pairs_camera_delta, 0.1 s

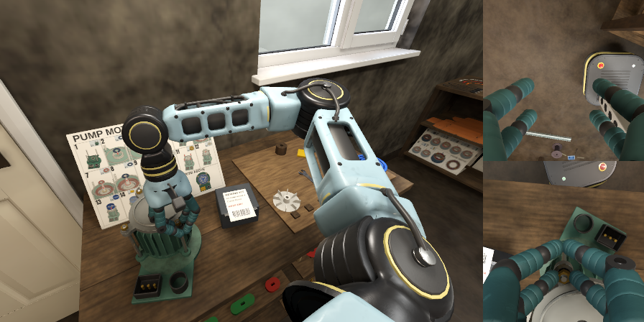R -133 138 453, 10 86 49, -82 35 -45, 0, tips 18 -7 130, 19 6 130, -19 13 131, -19 -12 132. L -451 402 23, 0 79 61, 65 -47 60, 56, tips 19 36 131, 19 -36 131, -19 -37 131, -19 36 131. Base. Head -49 37. Camera 574, 0 -79 -61

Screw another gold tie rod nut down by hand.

R: position x=-12 y=+2 z=-3 rotation rx=-0.3 ry=+31.2 rz=+24.2 grip=+1 thumb thumb_x=+0 thumb_y=+2 thumb_z=-1 index index_x=+0 index_y=-3 index_z=-2 middle middle_x=+0 middle_y=-4 middle_z=-2 ring ring_x=+0 ring_y=+7 ring_z=-3 | L: position x=+0 y=+0 z=+0 grip=-1 thumb thumb_x=+0 thumb_y=+0 thumb_z=+0 index index_x=+0 index_y=+0 index_z=+0 middle middle_x=+0 middle_y=+0 middle_z=+0 ring ring_x=+0 ring_y=+0 ring_z=+0 | base forward=+0 left=+0 turn_left=+0.0 | head pan=+0.1 tilt=+0.0
